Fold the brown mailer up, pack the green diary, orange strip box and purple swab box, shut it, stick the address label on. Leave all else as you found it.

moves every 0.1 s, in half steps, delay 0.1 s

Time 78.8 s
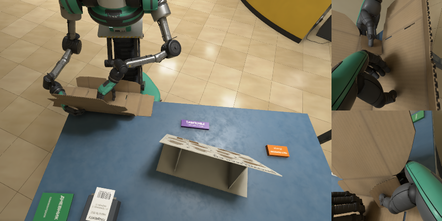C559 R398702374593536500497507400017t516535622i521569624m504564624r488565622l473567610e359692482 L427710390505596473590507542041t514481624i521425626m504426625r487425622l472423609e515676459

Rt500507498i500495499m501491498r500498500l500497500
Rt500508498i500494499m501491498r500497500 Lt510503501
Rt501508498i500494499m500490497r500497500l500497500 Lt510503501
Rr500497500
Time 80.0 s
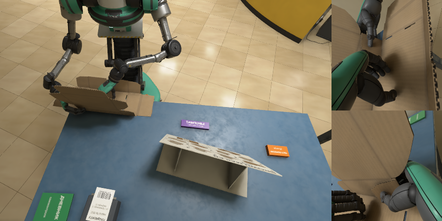C559 R398702375594535500497507400012t515538622i521567624m504564625r488562622l473564610e359692483 L427710390505596473590507542040t514480624i521425626m504426625r487425622l472423609e515676459

R486500503t500492501i500504501m500505500r500507500l500508500
R474500505t499483502i500510501m501511500r500513500l500511500
R465498505499500502500t499480502i500511501m501511500l500510500
R454498507498498504500t500486501i500509499m501508499r500506500
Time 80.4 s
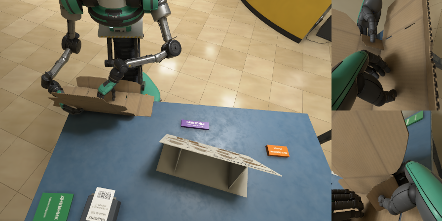C559 R394702376593536500497507400039t515523624i521579626m504575625r488574622l473575610e357692484 L427710390505596473590507542040t514480624i521425626m504426625r487425622l472423609e515676459

R442496509498498504500t500496501m500501500
R435496512498500504500t500505500i500501500m499500500r500499500 Lt509504500
R432496513498500506500t501517497i500492500m500496499l499499500
R434492519495496511500t502528493i500484499m500493499r500500499
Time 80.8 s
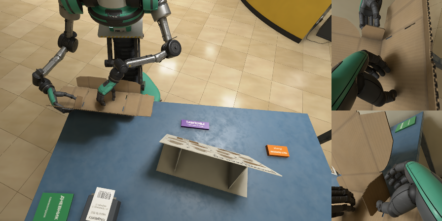C559 R380701379592539500498505400040t515524624i521582625m504576625r488574622l473577610e351690486 L427710390505596473590507542040t514480624i521425626m504426625r487425622l472423609e515676459

R440488525493494517500t503531489i500480497m500491498
R453486541489492528500t499486503i500500501m500500501r500501500
R467484560488490536500i500505501r500499500
R479488578487498532500r500500501 Lt509502502
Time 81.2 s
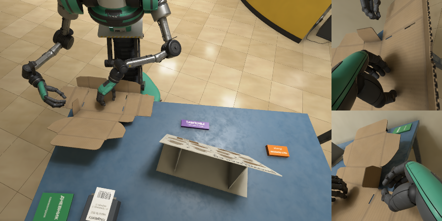C559 R370698388583556501503498400029t515529623i521573625m504573625r488575622l472576610e343688493 L427710390505596473590507542040t514481623i521425626m504426625r487425622l472423609e515676459

R488496592487508523500i500502500
R495506604487514516500t500497500
R500510606488516513500r500500499
R513512591490514509500
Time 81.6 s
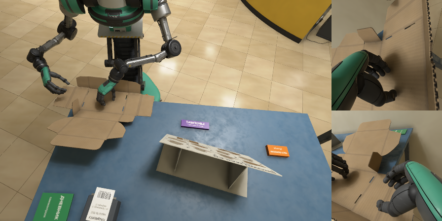C559 R368699409573567488495488401039t515520624i521574625m504574625r488575622l472576610e348687520 L427710390505596473590507542039t514480624i521425626m504426625r487425622l472423609e515676459

R526512569493512508500
R547514534496508505500
R562512501
R552500472
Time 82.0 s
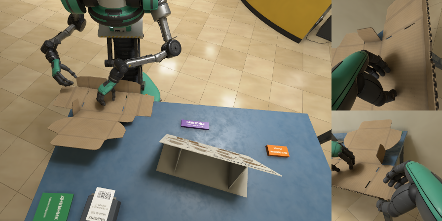C559 R377701418569570481489483402039t515520624i521574625m504574625r488575621l472576610e358686533 L427710390505596473590507542039t514480624i521425626m504426625r487425622l472423609e515676459

R532488453
R518478438 Lt509504501
R518474434e494524431
R534476443
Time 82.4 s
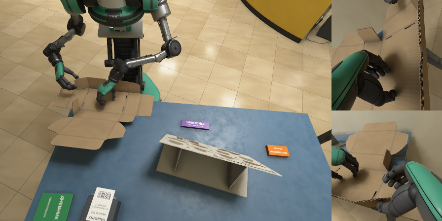C559 R382697407569569481490484402042t513517624i521574625m504574625r488575621l472576610e356690521 L427710390505596473590507542040t514480624i521425626m504426625r487425622l472423609e515676459

R551482458504500500500t502502500
R564490481509500499500t503503500
R569496500509500499500
R567508516509502499500
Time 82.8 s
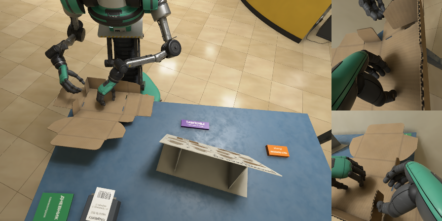C559 R395695403570570485490488401040t514520624i521574625m504574625r488575621l472576610e359693513 L427710390505596473590507542040t514480624i521425626m504426625r487425622l472423609e515675459

R555516524509502499500t502501500e515500521
R534514518t502500500e491496516 Lt510504500
Re481494505
R496500494
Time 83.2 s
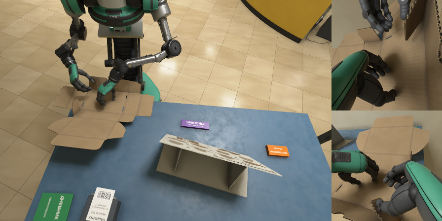C559 R403697406570571487489492401038t517521624i521574625m504574625r488575621l472576610e359693516 L427710390505596473590507542040t514480624i521425626m504426625r487425622l472423609e515676459

R490492487t500499500
R486470481498498499500t499498500
R482446480
R479434489 Lt510503502
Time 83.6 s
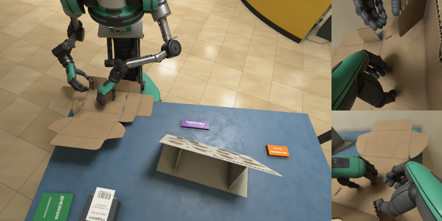C559 R400690404570570487490491401039t516520624i521574625m504574625r488575621l472576610e356693511 L427710390505596473590507542040t514481623i521425626m504426625r487425622l472423609e515676459

R471436501t499499500
R447456513
R422478522t499500500
R404496528500500500500
